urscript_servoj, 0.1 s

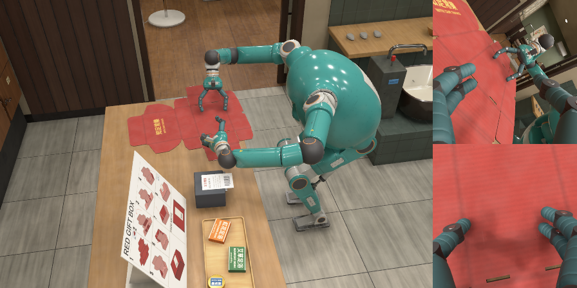R joints 100 52 -37 106 90 -87 71, 529 -15 21, 6 52 -85, 100 -1 6, 92, tips 0 -55 145, 12 55 147, -12 53 146. L joints 94 99 -66 92 7 62 -136, 559 244 110, 16 -98 -13, -57 -20 80, 76, tips 0 47 146, 12 -46 147, -12 -46 147. Torso joints 234. Base. Camera 642 1631 1218, -5 -76 -65, -99 10 -4
servoj([1.7435, 0.9036, -0.6416, 1.8528, 1.5633, -1.5203, 1.2447]) # right
rq_move(70) # right
set_thumb([0.000, -0.055, 0.145]) # right
set_index([0.012, 0.055, 0.147]) # right
set_middle([-0.012, 0.053, 0.146]) # right
servoj([1.6365, 1.7351, -1.1505, 1.6122, 0.1162, 1.0892, -2.3670]) # left
rq_move(101) # left
set_thumb([0.000, 0.047, 0.146]) # left
set_index([0.012, -0.046, 0.147]) # left
set_middle([-0.012, -0.046, 0.147]) # left
set_torso([0.234])
set_base([0.000, 0.000, 0.0000])

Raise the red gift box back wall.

servoj([1.6764, 0.9765, -0.6013, 2.0018, 1.5994, -1.5231, 1.3138]) # right
rq_move(54) # right
set_thumb([0.000, -0.062, 0.144]) # right
set_index([0.012, 0.055, 0.146]) # right
set_middle([-0.012, 0.053, 0.147]) # right
servoj([1.6277, 1.7355, -1.1407, 1.6750, 0.1186, 1.0281, -2.3739]) # left
rq_move(100) # left
